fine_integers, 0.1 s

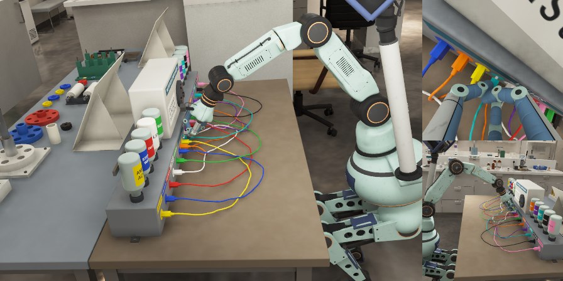R 655 97 59, 54 -3 -84, 8 -99 9, 5, tips 0 -7 145, -10 -5 127, -6 12 148. Base. Camera 381 1470 767, 12 -87 -47, -99 -9 -9
65456,9668,5939,29512,1632,8605,522,0,-695,14462,-1013,-546,12665,-584,1203,14831,0,0,0

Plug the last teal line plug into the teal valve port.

65764,9564,5999,29591,2092,8524,0,0,519,13703,-969,-553,12706,260,-303,14193,14,-1,1
